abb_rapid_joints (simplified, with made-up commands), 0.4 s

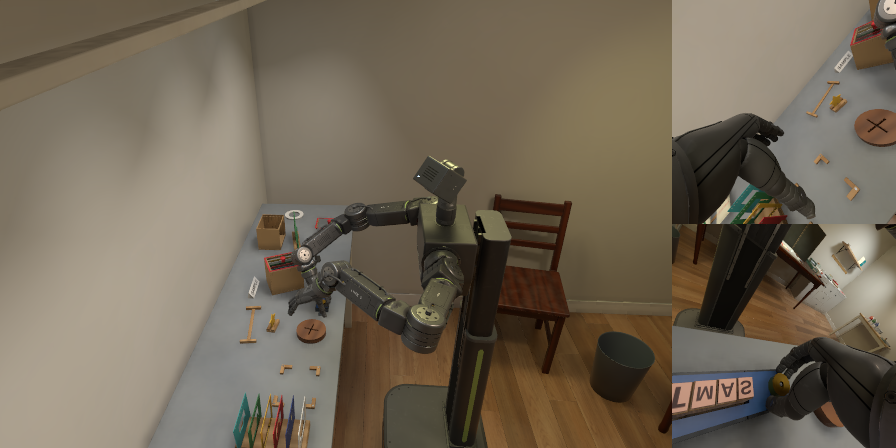R joints 75 20 -93 67 118 -79 -98, 487 -35 896, 0 1 -100, -76 65 0, 31, tips 13 17 104, 20 60 105, 6 61 105, -8 33 55, -18 33 50. L joints -48 105 60 121 83 -63 37, 481 291 1128, 0 0 -100, -98 20 0, 81, tips 13 10 103, 18 -89 104, 3 -90 105, -11 -90 102, -24 -88 86. Torso joints 762. Base. Camera 278 1374 2079, 9 -86 -50, -100 -9 -2
T_ROB_R: MoveAbsJ [75.3,19.8,-93.5,67.3,118.2,-79.3,-98.4], v10, fine, tool0;
T_ROB_R: g_MoveTo 30.6;
T_ROB_R: Set_thumb [12.9,17.4,104.1];
T_ROB_R: Set_index [20.0,60.4,105.3];
T_ROB_R: Set_middle [5.7,60.8,105.5];
T_ROB_R: Set_ring [-7.9,33.3,55.3];
T_ROB_R: Set_little [-17.8,32.6,49.6];
T_ROB_L: MoveAbsJ [-48.2,104.5,59.8,121.3,82.5,-62.9,36.5], v10, fine, tool0;
T_ROB_L: g_MoveTo 80.6;
T_ROB_L: Set_thumb [12.7,10.3,103.3];
T_ROB_L: Set_index [17.7,-89.0,104.3];
T_ROB_L: Set_middle [3.3,-89.5,105.3];
T_ROB_L: Set_ring [-10.5,-90.1,102.1];
T_ROB_L: Set_little [-23.7,-87.9,85.7];
Set_torso [762.3];
Set_base [0.0,0.0,0.0];

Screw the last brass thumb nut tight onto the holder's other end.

T_ROB_R: MoveAbsJ [76.4,19.7,-95.4,67.2,119.9,-78.1,-98.4], v20, fine, tool0;
T_ROB_R: g_MoveTo 21.9;
T_ROB_R: Set_thumb [12.8,21.4,105.1];
T_ROB_R: Set_index [20.0,55.4,105.3];
T_ROB_R: Set_middle [5.7,54.8,105.5];
T_ROB_R: Set_ring [-7.9,33.4,55.1];
T_ROB_R: Set_little [-17.6,32.6,49.6];
T_ROB_L: MoveAbsJ [-48.1,104.5,59.9,121.2,82.7,-63.0,36.4], v10, fine, tool0;
Set_torso [761.2];
Set_base [0.1,-0.1,0.0];
